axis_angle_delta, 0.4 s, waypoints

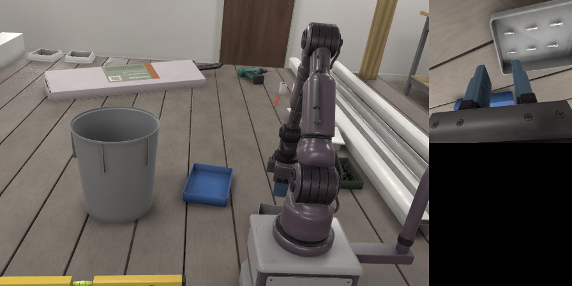R 300 -21 100, 1 0 -100, -97 24 -1, 32. Camera -650 254 723, 89 -7 -45, -4 -100 8

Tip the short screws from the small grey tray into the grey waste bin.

position: 0.2 -0.2 -2.0; rotation: 0.09 0.26 -0.96 1.5
